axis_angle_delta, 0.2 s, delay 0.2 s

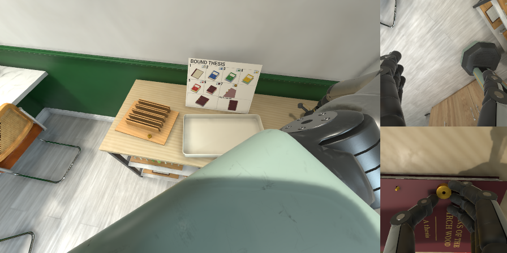R 147 -803 834, 0 0 -100, 1 -100 0, 17, tips 0 -17 145, 23 16 148, 0 18 147, -23 12 146. L 388 578 1132, 0 0 -100, 0 -100 0, 126, tips 0 76 145, 23 -74 147, 0 -74 147, -23 -74 147. Base. Head -32 58. Camera 111 -38 1553, 45 -27 -85, -52 -85 0

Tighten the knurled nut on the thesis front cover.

right position: 0.3 -0.6 0.3; rotation: 0.00 -0.01 1.00 40.3; gripper: 3.1; thumb: 0.0 -0.7 0.0; index: 0.0 0.7 -0.1; middle: 0.0 0.7 0.0; ring: 0.0 0.9 0.0
left position: 0.0 0.0 0.0
base: 0.0 0.0 0.0
head: 0.1 0.0
